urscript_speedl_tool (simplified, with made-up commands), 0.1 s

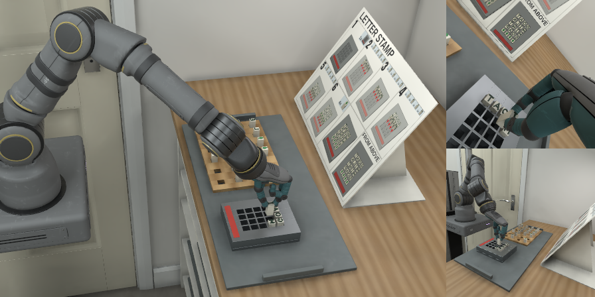R 120 829 867, 0 100 0, 98 0 19, 3, tips 13 28 104, 13 48 106, 6 38 53. Base. Camera 913, 2 63 78, 100 -3 0

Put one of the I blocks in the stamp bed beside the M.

speedl(in_tool([-0.004, 0.002, 0.004, 0.00, 0.00, 0.00]), a=5)
rq_move(255)
set_thumb([0.000, 0.000, 0.000])
set_index([0.000, 0.000, 0.000])
set_middle([0.000, 0.000, 0.000])
set_base([0.000, 0.000, 0.00])
